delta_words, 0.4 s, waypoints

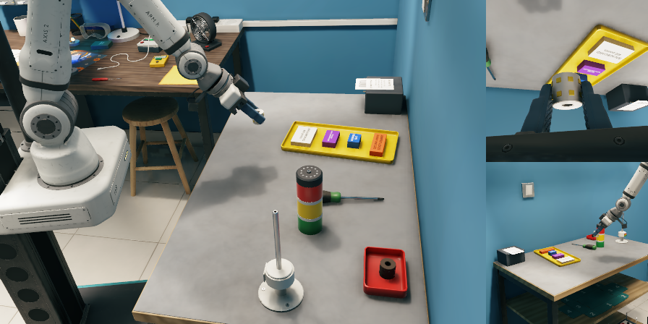R -16 584 1053, 64 76 11, -17 0 98, 29. Camera 748, -5 57 82, 100 9 0

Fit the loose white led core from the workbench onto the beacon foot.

R right 7 up 38 near 152 cw 18 close 4
